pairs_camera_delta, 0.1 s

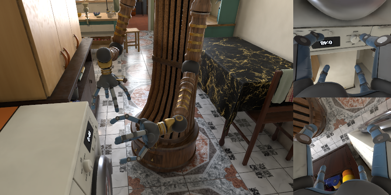R -207 28 1171, 8 91 41, -91 23 -35, 195, tips 0 -110 179, 109 0 179, 0 109 179, -109 0 179. L -119 186 847, -94 23 -24, 28 93 -23, 150, tips 0 85 179, 86 0 179, 0 -84 180, -84 0 179. Camera 1373, 0 -86 -52

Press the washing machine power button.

R: position x=+0 y=+0 z=+0 | L: position x=+10 y=-3 z=+0 rotation rx=-0.1 ry=-0.1 rz=+0.4 grip=+31 thumb thumb_x=+0 thumb_y=+17 thumb_z=+0 index index_x=+17 index_y=+0 index_z=+0 middle middle_x=+0 middle_y=-18 middle_z=-1 ring ring_x=-18 ring_y=+0 ring_z=-1
